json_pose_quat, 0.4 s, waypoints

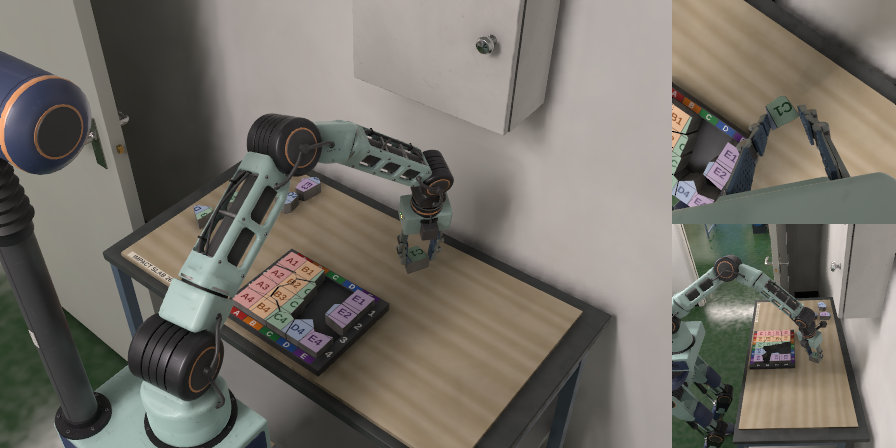R 664 -5 930, 18 20 -96, 75 -66 1, 50. Base. Camera -397 -698 2094, 57 50 -65, 64 -77 -3
{"arm": {"position": [0.664, -0.005, 0.930], "rotation": [0.053, -0.903, -0.407, -0.125], "gripper": 0.050}, "base": [0.000, 0.000, 0.000]}

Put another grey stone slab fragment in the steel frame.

{"arm": {"position": [0.627, 0.033, 0.930], "rotation": [0.088, -0.740, -0.659, -0.101], "gripper": 0.045}}
